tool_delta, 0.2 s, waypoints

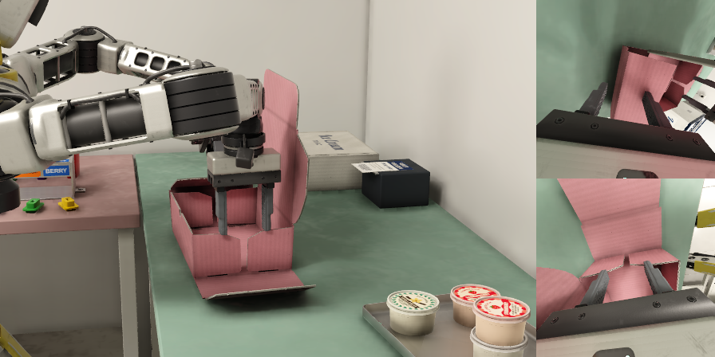R -37 432 1309, 1 100 0, -96 1 -27, 62. L -94 429 1586, 13 85 -52, 21 -53 -82, 62. Base. Camera 519, 0 26 97, 100 0 0

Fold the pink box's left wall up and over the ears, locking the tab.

R501500507499500499501 L500537525507506504497 B500500500
